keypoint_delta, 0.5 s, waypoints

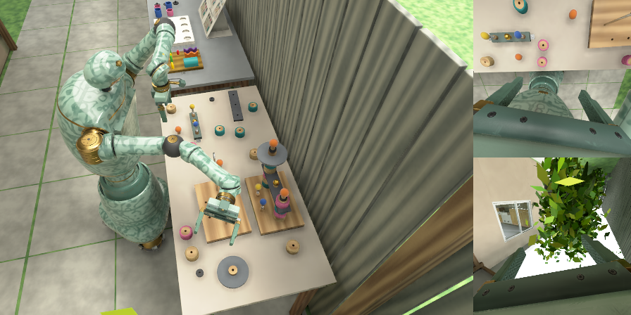R -72 964 439, -23 -7 -97, 95 21 -24, 110. L -304 960 1023, 0 100 0, -3 0 -100, 110. Base. Camera 1309, 0 79 62, 100 0 0

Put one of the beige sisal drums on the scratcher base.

R443546399626425477529495523 L500500500 B500500500
